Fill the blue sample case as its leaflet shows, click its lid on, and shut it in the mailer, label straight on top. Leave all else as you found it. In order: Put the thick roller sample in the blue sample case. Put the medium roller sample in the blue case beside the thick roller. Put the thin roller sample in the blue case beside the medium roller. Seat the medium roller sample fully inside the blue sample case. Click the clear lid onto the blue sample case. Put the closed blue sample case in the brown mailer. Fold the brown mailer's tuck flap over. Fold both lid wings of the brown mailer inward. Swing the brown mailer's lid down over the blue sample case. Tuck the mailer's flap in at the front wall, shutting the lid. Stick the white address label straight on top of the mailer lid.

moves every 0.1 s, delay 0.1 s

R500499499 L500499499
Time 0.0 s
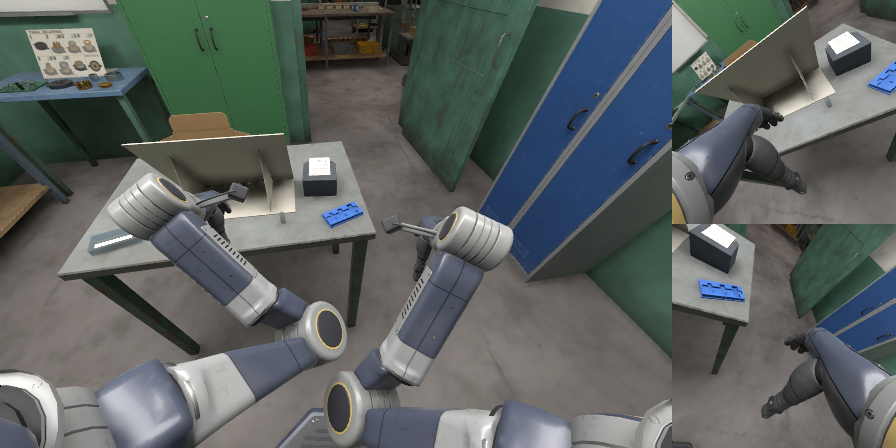C547 R546613334496600506526495596096t515488623i521606624m504606625r487607622l472604602e509618264 L437605344506599512531509405096t515512623i521394624m504394625r487393622l472396602e489607286

B503499506
R500500499 B512495521
B522491539
B529489551
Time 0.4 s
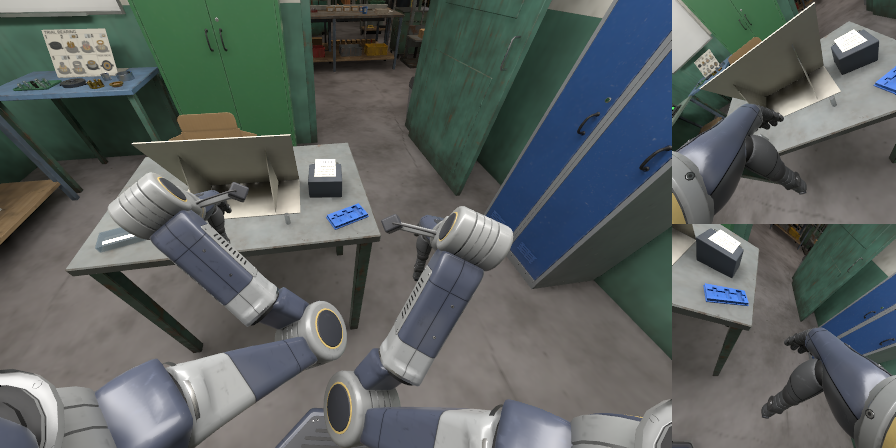C547 R546612334496600507526495596096t515488623i521606624m504606625r487607622l472604602e509618266 L437604345506599512531510405096t515512623i521394624m504394625r487393622l472396602e490607288

B531488554
B528489548
B520492534
R499497495 B508497515
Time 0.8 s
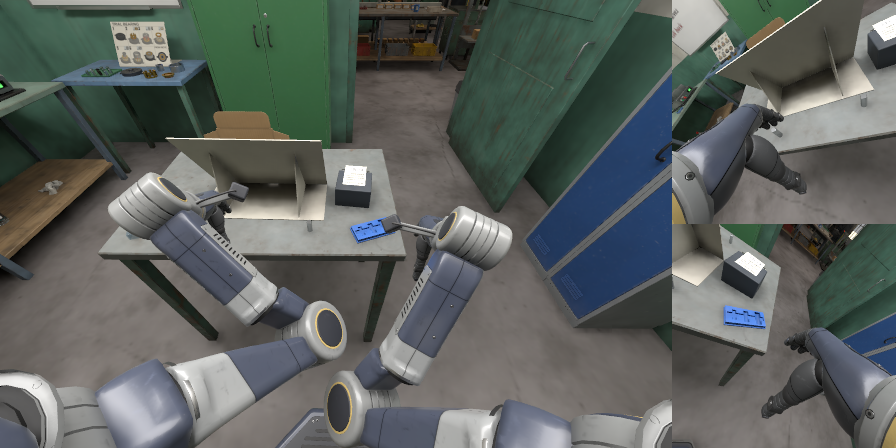C547 R545613333496600506526496596096t515488623i521606624m504606625r487607622l472604602e509618262 L437605344506599511531509405096t515512623i521394624m504394625r487393622l472396602e489607284

L499498495
hold
hold
hold
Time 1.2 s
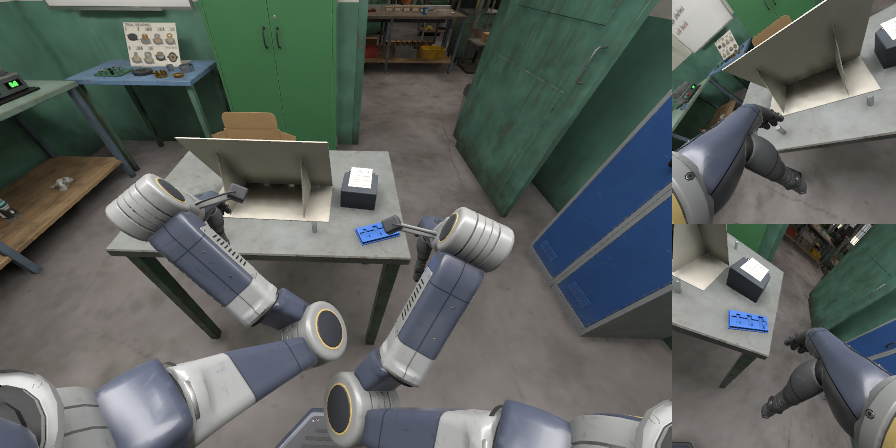C547 R546612333496600506526495596096t515488623i521606624m504606625r487607622l472604602e509618264 L437604344506599512531510405096t515512623i521394624m504394625r487393622l472396602e489607287

hold
hold
hold
hold
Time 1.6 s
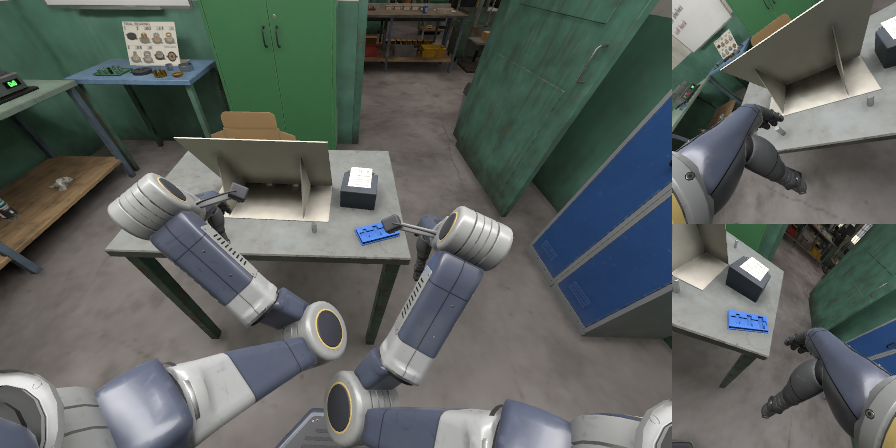C547 R546613334496600506526495596096t515488623i521606624m504606625r487607622l472604602e509618264 L437605344506599512531509405096t515512623i521394624m504394625r487393622l472396602e489607286

hold
B500501501
B504507505
B510518513
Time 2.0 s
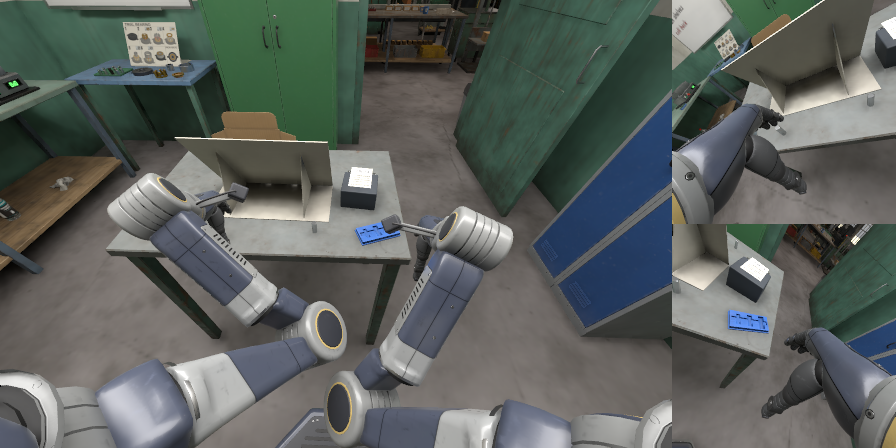C547 R546613334496600506526495596096t515488623i521606624m504606625r487607622l472604602e509618264 L437605344506599512531509405096t515512623i521394624m504394625r487393622l472396602e489607286

B517531521
B522542529
B526549534
B528552536
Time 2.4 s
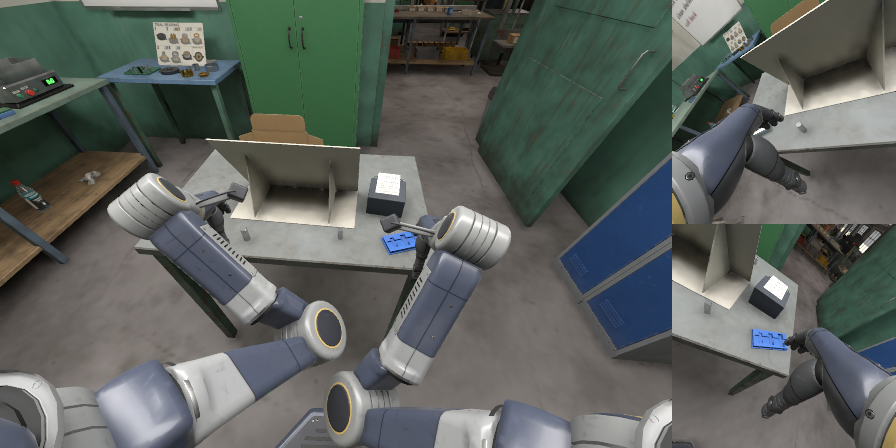C547 R545613334496600506526495596096t515488623i521606624m504606625r487607622l472604602e511618263 L436605344506599512531509405096t515512623i521394624m504394625r487393622l472396602e491607285

B527551535
B524546532
B520538527
B515527520
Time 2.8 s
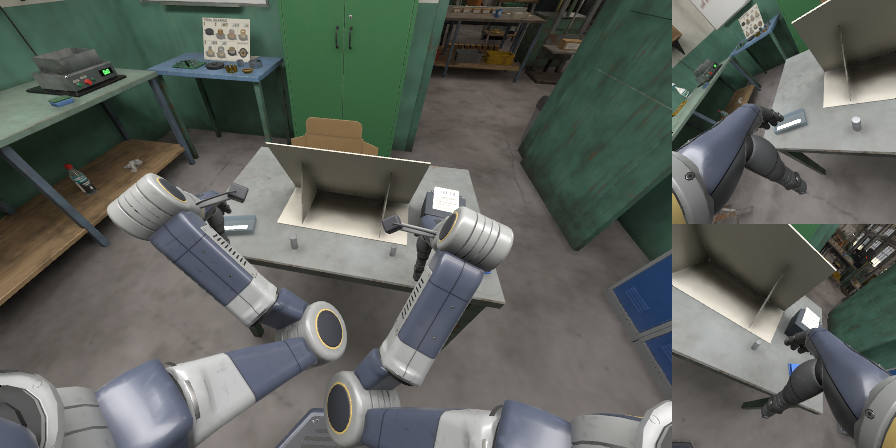C547 R546613333497600506526495596096t515488623i521606624m504606625r487607622l472604602e513618262 L437605344507599512531509405096t515512623i521394624m504394625r487393622l472396602e493607284

B508515511
hold
hold
hold
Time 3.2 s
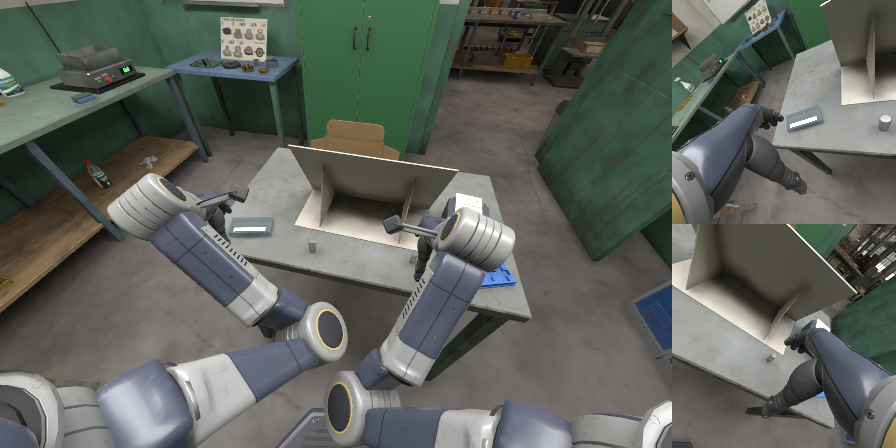C547 R546613333497600506526495596096t515488623i521606624m504606625r487607622l472604602e510618264 L438605344507599512530509405096t515512623i521394624m504394625r487393622l472396602e490607286

hold
hold
hold
hold
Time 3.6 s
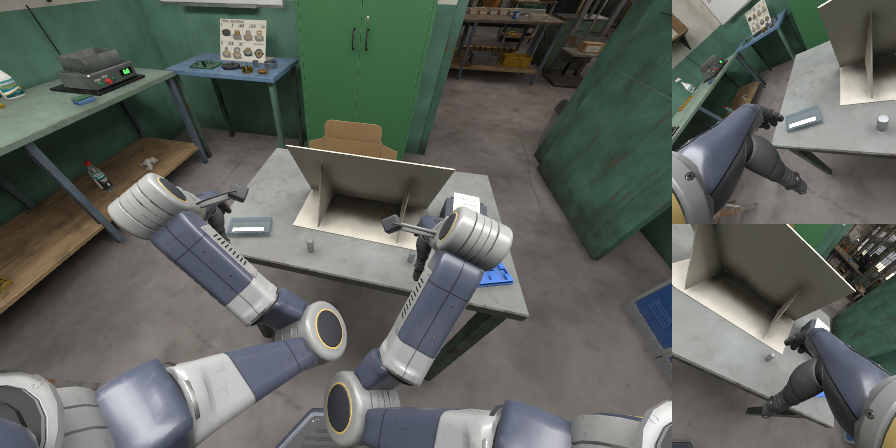C547 R546613334496600506526495596096t515488623i521606624m504606625r487607622l472604602e509618264 L437605344506599512531509405096t515512623i521394624m504394625r487393622l472396602e489607286

hold
hold
Lr500502500
Li501500500m501500500r500520501l501508504
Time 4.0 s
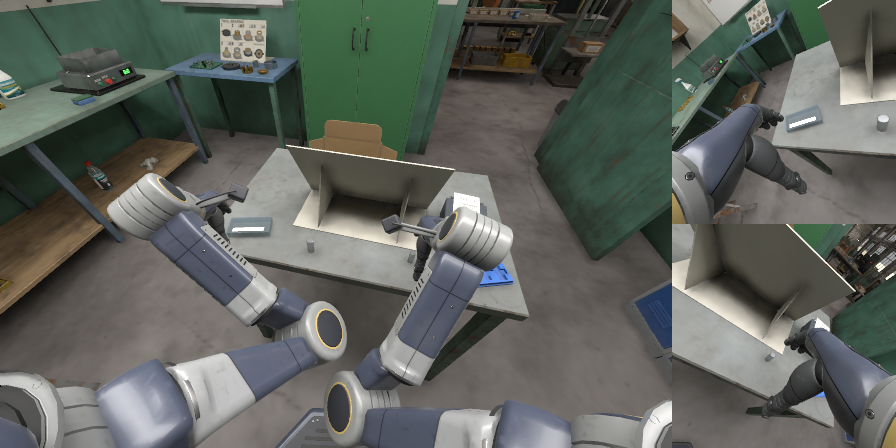C547 R546613334496600506526495596096t515488623i521606624m504606625r487607622l472604602e509618264 L437605344506599512531509405096t515512623i521394624m504394625r487393622l472396602e489607286

Li502500500r501551487l503537506
Li502500500m502500500r502562458l507561486
Lr502542447l506553460
Lr502515462l505527456
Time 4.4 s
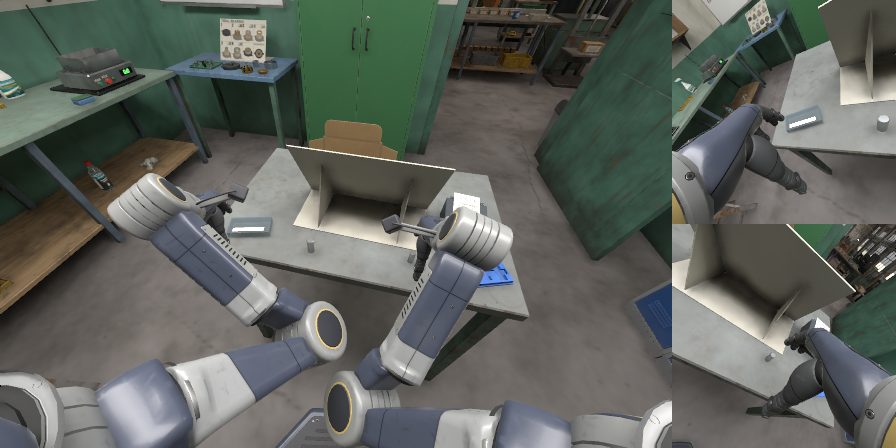C547 R546613334496600506526495596096t515488623i521606624m504606625r487607622l472604602e509618264 L437605344506599512531509405096t515512623i523395624m506394625r489455595l476448600e489607286

Lr501501486l501504474
Ll500500491
Lr500500498
Ri499500500m500493500r500499500 Ll500500498
Ri497500500m500467494r500480501l501492504 Lr500500498l500500498
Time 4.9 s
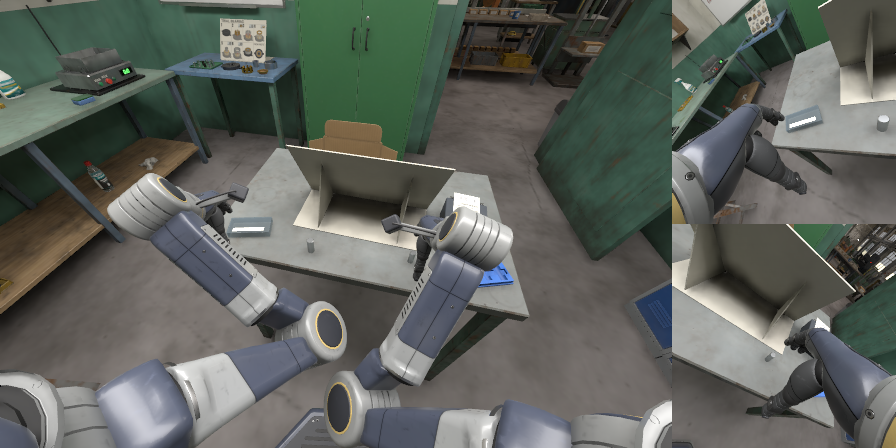C547 R546613334496600506526495596096t515488623i521606624m504606625r487607622l472604602e509618264 L437605344506599512531509405096t515512623i523394624m506394625r490460569l479462563e489607286

Ri495500500m501445473r501448487l503463506 Lr500500498
Ri495500500m502449457r502437457l507439486 Ll500500498
Rm502472461r502458447l506447460
Rr502486461l505473456
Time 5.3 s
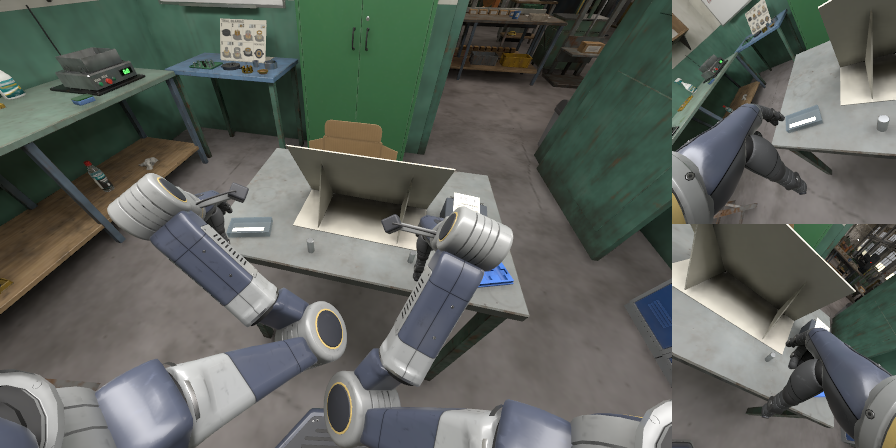C547 R546613334496600506526495596075t515488623i516605624m505552600r488554607l474565607e509618264 L437605344506599512531509405096t515512623i523394624m506394625r490460567l479462561e489607286

Rm500497492r501499487l501496474
Rm500500494r500500498l500500491
Rr500500498
Rr500501497l500500498
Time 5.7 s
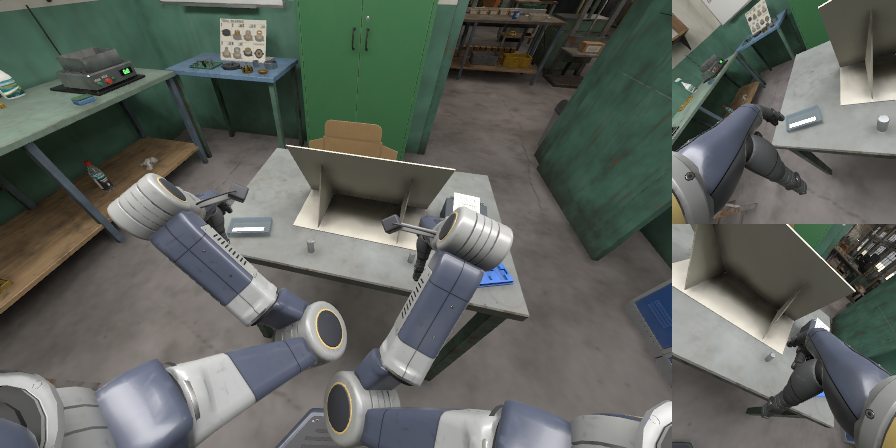C547 R546613334496600506526495596071t515488623i515605624m506543578r490540569l479539564e509618264 L437605344506599512531509405096t515512623i523394624m506394625r490460566l479461560e489607286

Rr500500498l500500498
Rr500500499
Rr500500499l500500498 L500498501
L500495506502501501500e496501503
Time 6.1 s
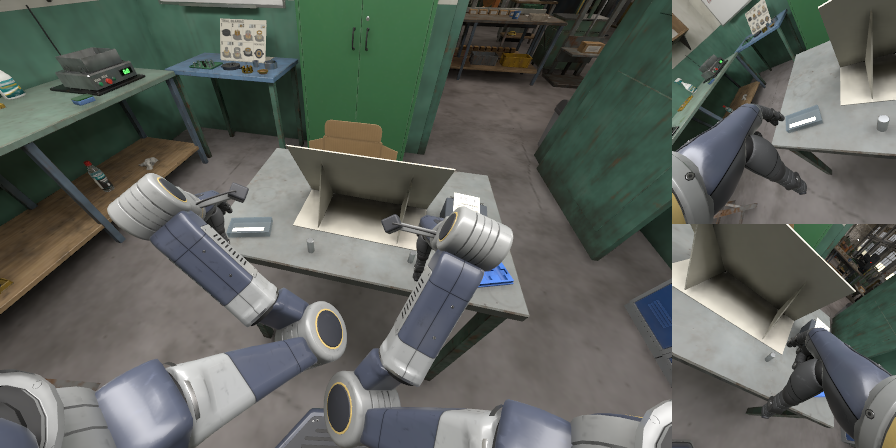C547 R546613334496600506526495596072t515488623i515605624m506544574r490540567l479538561e509618264 L437605344506599512531509405096t515512623i523394624m506394625r490460566l479461560e489607286

L499490513505502501500e491502506
L499486520507504502500e487503509
L500482527508505503500e482503511
L500479532509506503500e477504513
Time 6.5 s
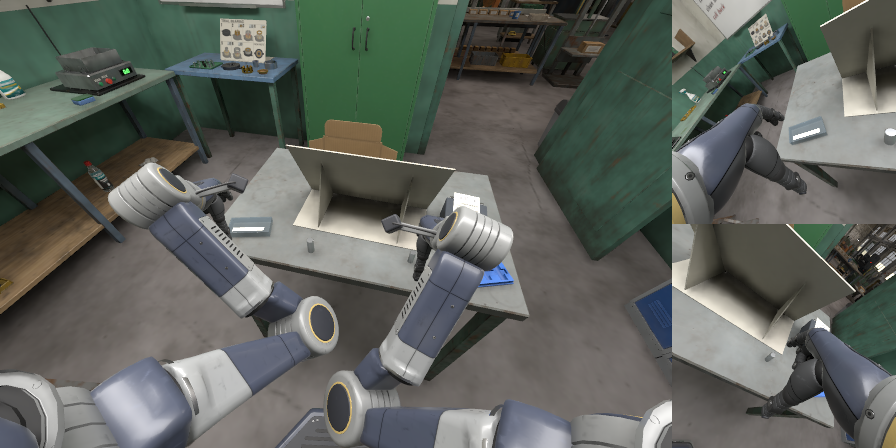C547 R546613334496600506526495596072t515488623i515605624m506544574r490540566l478539560e509618264 L437600352504598519526517405096t515512623i523394624m506394625r490460566l479461560e486607289

L501477534510507503500e472504514
L503478536510508503500e468506514
L504482537508510503500e464506513
L505487535507510502500e460506511
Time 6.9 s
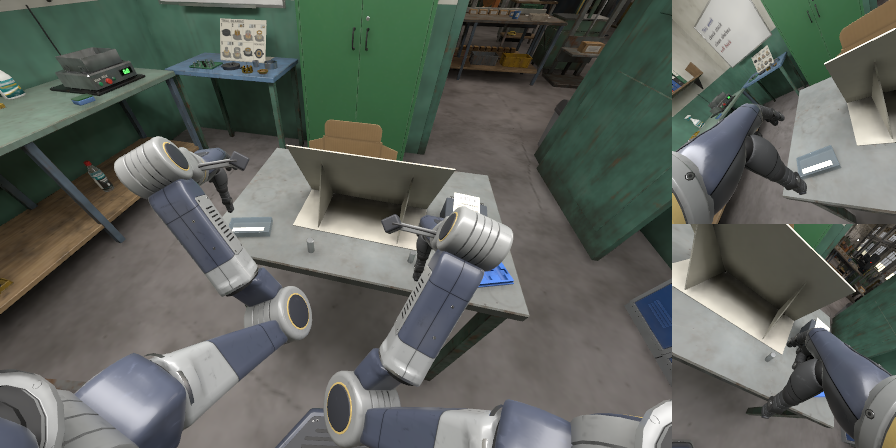C547 R546613334496600506526495596072t515488623i515605624m506544574r490540566l478539560e509618264 L437590368503595531514530406096t515512623i523394624m506394625r490460566l479461560e474609295

L505495533505510500500e457506508
L504505530502510499500e455506504
L502515526499510498500e454506501
L499524521496508496500e455506497
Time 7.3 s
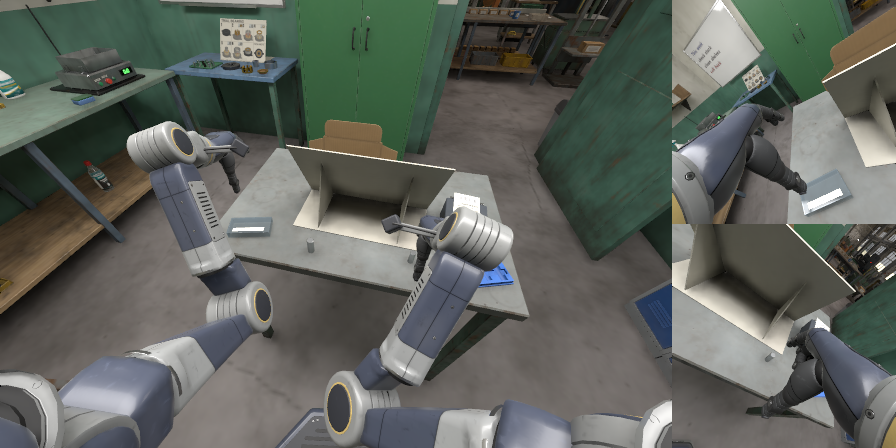C547 R546613334496600506526495596072t515488623i515605624m506544574r490540566l478539560e509618264 L439589381506594534501534406096t515512623i523394624m506394625r490460566l479461560e456611299

L495532515493506494500e456505494
L491539510491504493500e458504490
L487543505490502491500e461504487
L484544500490500490500e465504486
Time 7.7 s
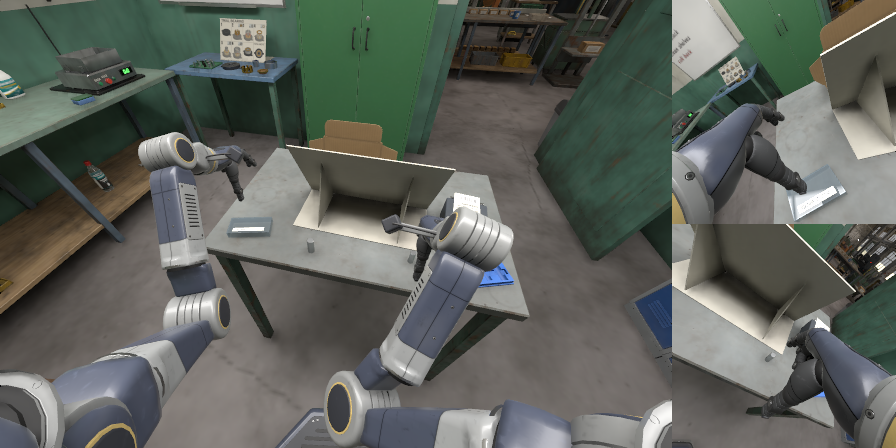C547 R546613334496600506526495596072t515488623i515605624m506544574r490540566l478539560e509618264 L438603388516596523494524403096t515512623i523394624m506394625r490460566l479461560e437613297

L483543495490498491500e469504485
L483540492490497491500e474503485
L484535491491496491500e479501487
L486529492493496493500e483501489
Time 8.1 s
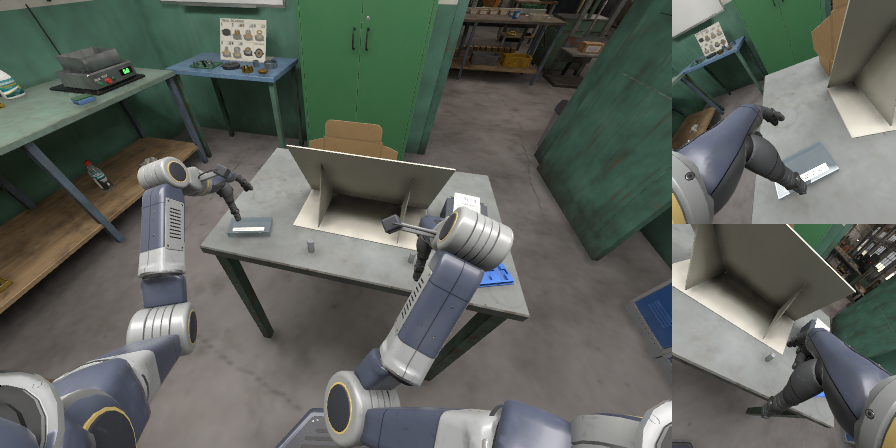C547 R546613334496600506526495596072t515488623i515605624m506544574r490540566l478539560e509618264 L430624386531595507499508400096t515512623i523394624m506394625r490460566l479461560e423615290

L489521492495497495500e487501492
L492513494497498497500e492500495
L497506497498499498500e496499498
L500501498
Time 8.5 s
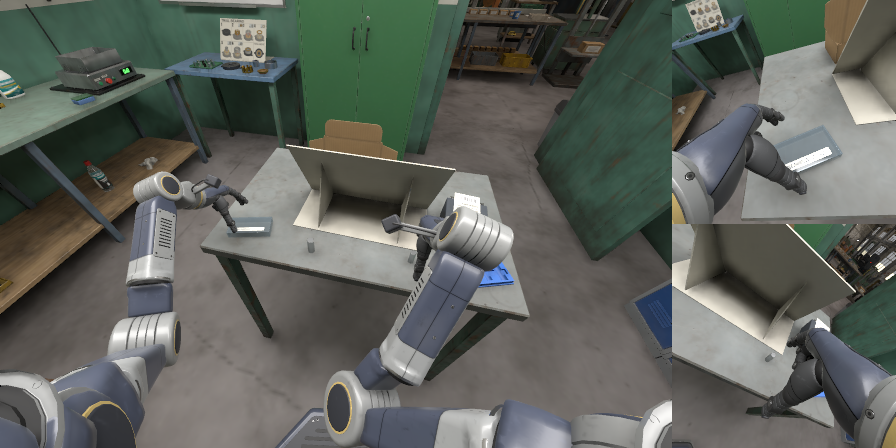C547 R546613334496600506526495596072t515488623i515605624m506544574r490540566l478539560e509618264 L426633384537593502503500400096t515512623i523394624m506394625r490460566l479461560e418615286

hold
hold
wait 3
L502498498
hold
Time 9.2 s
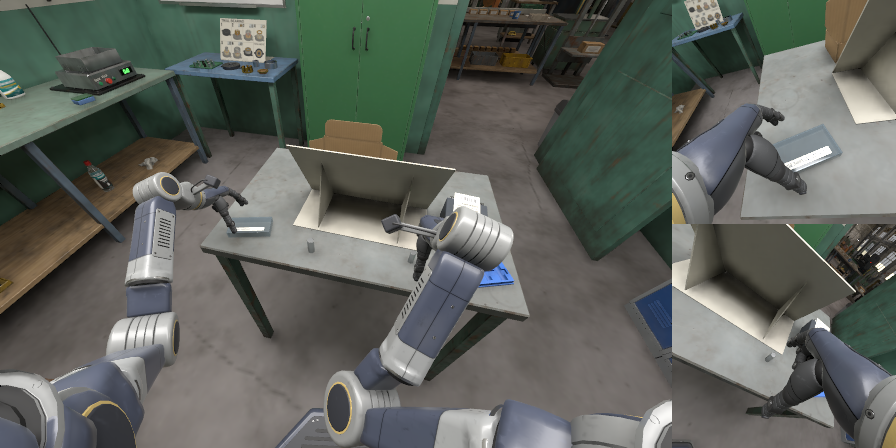C547 R546613334496600506526495596072t515488623i515605624m506544574r490540566l478539560e509618264 L425633384538593501503500400096t515512623i523394624m506394625r490460566l479461560e417615286

hold
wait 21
R491496505501500498500t500506502i500488502 Lt500495501i500508501m500505500
R479492512503500496500t500512502i500483502
R466487518505500495500t500511501i500485501 Lt500496501i501507501m500505500
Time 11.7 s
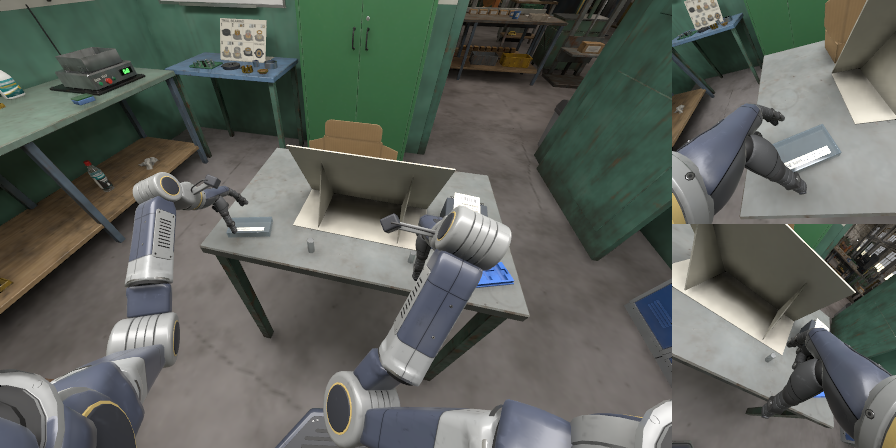C547 R544612335497600506526494596069t515489623i515603624m506544574r490540566l478539560e509618264 L426632383538593501503500400096t515511623i523397625m506395625r490460566l479461560e417615286

R457484523506500494500t500511500i500489500 Lt500494500m500505500
R451482527507500493500t500509499i500489500 Lt500498500i501500500m500501500
R449481527509500495500t500510500i500489500e487489497 Lt500487502i499506501m500505501r500499499l500499499
R449480526511499498500t500511500i500490500e488490497 Lt500499500i499500500m500502500r500499500l500499500
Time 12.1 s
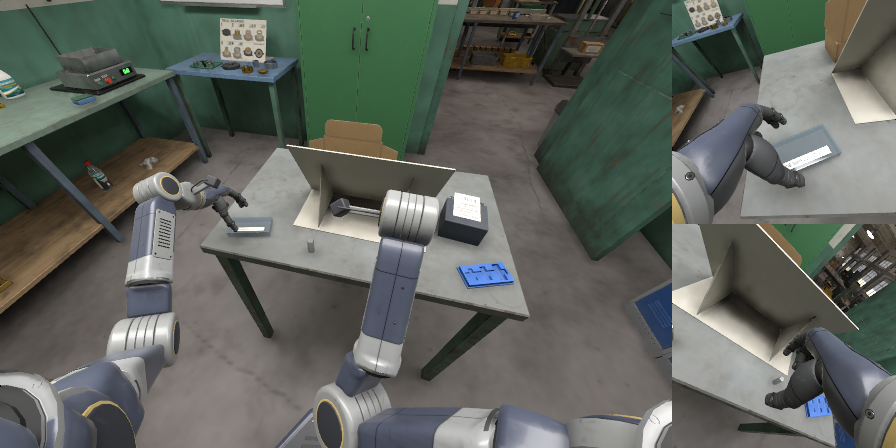C547 R530607343505599513525486596048t515502625i515586626m506544574r490540566l478539560e505615261 L426633383538593501503500400088t515505624i524403626m506401625r490460566l479461560e417615286

R449481525513498501500t500511500i500495500e492492498 Lt500487501i499505501m500507500r500500499l500499499
R450482524515497504500t500510500i500496500e495496498 Lt501478500i500509501m500511500r500500497l501500497
R449482523517495507500t500503500i500493499e497498498 Lt500504499i501498499m500499500r500500501l501500500
R450483522519494511500t501517497i502479495m500500498r500500498l501501498e500502497 Lr500500501
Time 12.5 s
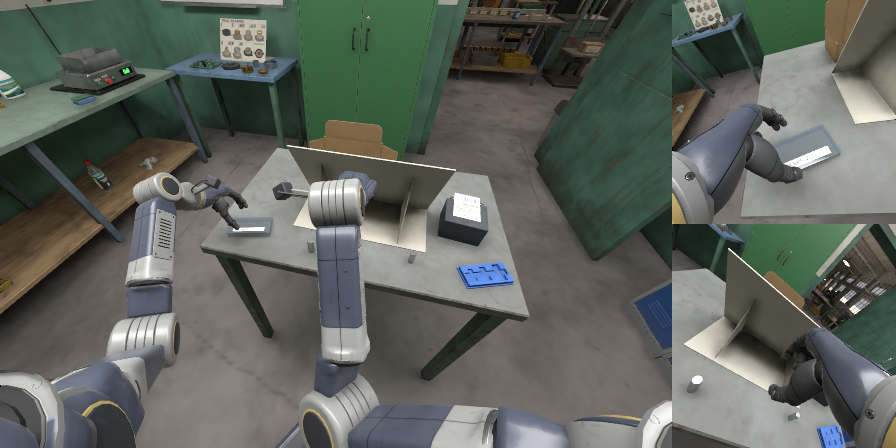C547 R504597357506594533523467592028t515517625i515575626m506544574r490540566l478539560e501612260 L426633383538593501503500400067t515491626i523409627m506408626r490460565l478460558e417615286

R450485521520492514500t500501500i500499500m500500501r500501500l500501500 L501498499l500500502
R453488518520490516500t499500500i499507501m500500501r500500501
R459492516520489517500t499494501r500500501l500500501
R465496513519488518500 Lt500501500
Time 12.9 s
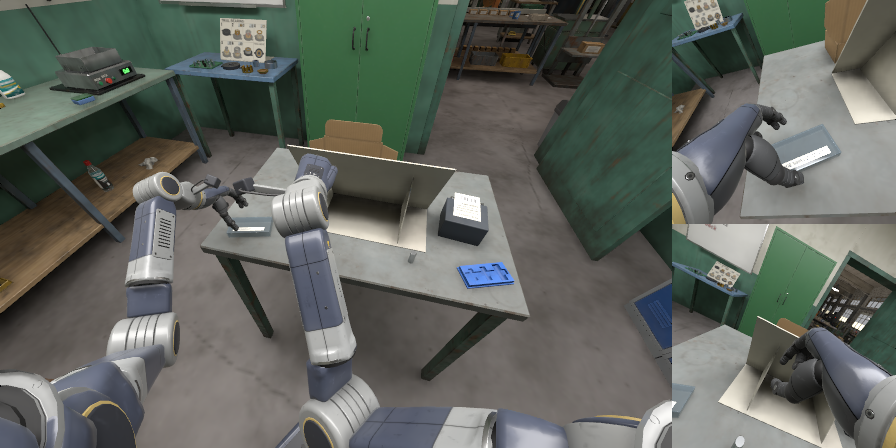C547 R481590368485581557521446582019t515522624i516569625m506544574r490541566l478539559e502613259 L426632383538593501503500400083t515502624i524404625m506404626r490460566l479461559e417615286

R470501511517486519500
R478508508514484520500
R487515506511483520500
R501523502504483517500e545523512
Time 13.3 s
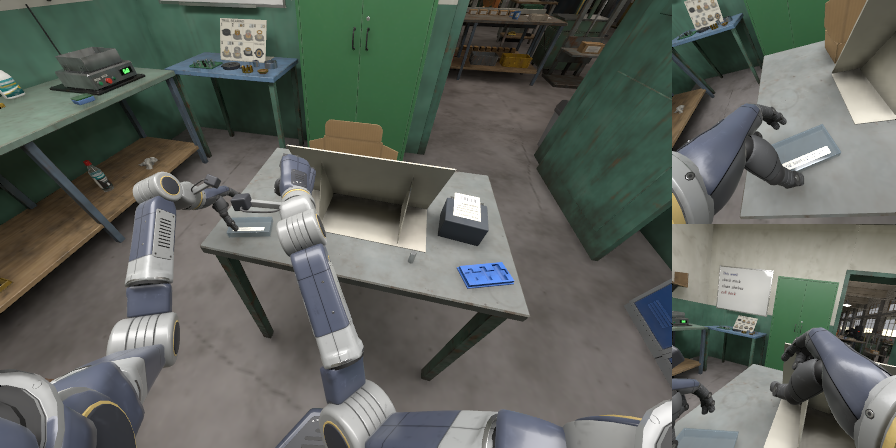C547 R465590374452557567522434571023t515520624i515573625m506544574r490540566l479539560e510620258 L426632383538593501503500400084t515503624i524404625m506404626r490460566l479461560e417615286

R512529498497484514500e557523516
R521536495489485511500e558519513
R531543491481486507500
R537545488476487503500
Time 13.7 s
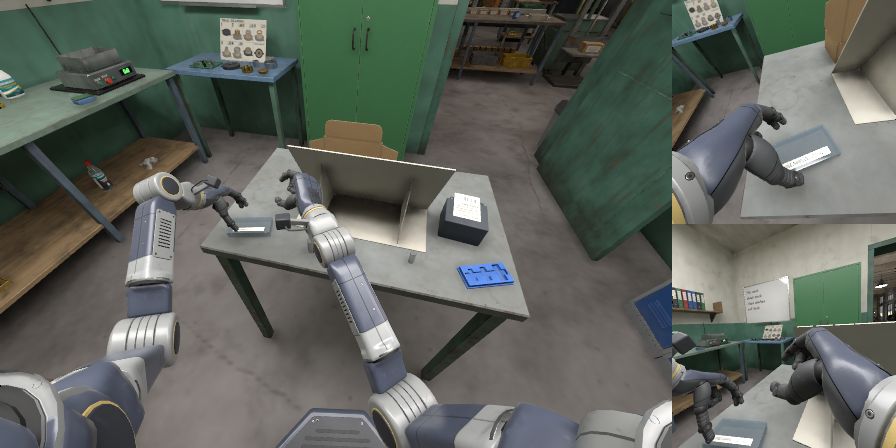C547 R466602373427546551518441578023t515520624i515573625m506544574r490540566l479539560e531629263 L426633383538593501503500400084t515503624i524404625m506404626r490460566l479461560e417615286

R538544487475488501500
R537542488475488500500
R536540489476489499500
R531534490479491499500
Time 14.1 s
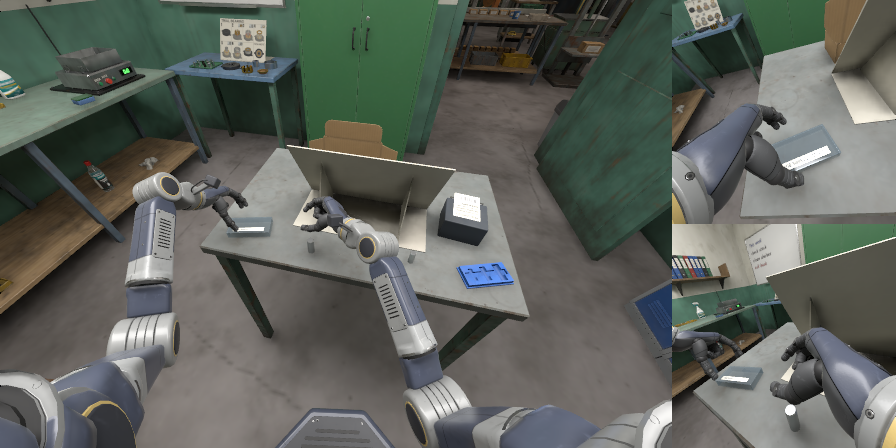C547 R481622367419556519504474596023t515520624i515573625m506544574r490540566l479539560e544632264 L426633383538593501503500400084t515503624i524404625m506404626r490460566l479461560e417615286

R523525492484493500500
R515516495490495500500
R508508497495497499500
R504502498
